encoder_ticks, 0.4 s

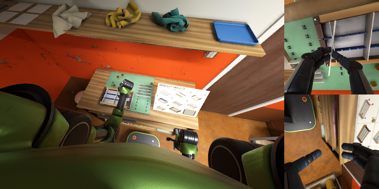R joints 1 -49 140 0 -109 -1, 186 -223 971, 38 0 -93, 93 -1 38, 45, tips 0 -32 130, 12 31 130, -12 30 130. L joints -5 0 100 -34 -91 -104, 476 239 927, -1 -8 -100, 27 96 -8, 0, tips 0 7 145, 12 -8 146, -12 -8 146. Torso joints 768. Base. Camera 94 11 1754, 45 8 -89, 18 -98 0
2061,1494,3642,2045,806,2039,45,0,-32,130,12,31,130,-12,30,130,1994,2046,3185,1656,1009,866,0,0,7,145,12,-8,146,-12,-8,146,768,0,0,2048

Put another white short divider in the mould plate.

2061,1494,3642,2045,806,2039,45,0,-32,129,12,30,130,-12,30,130,2047,2060,3127,1650,973,981,0,0,-3,140,12,1,143,-12,0,143,768,0,0,2048
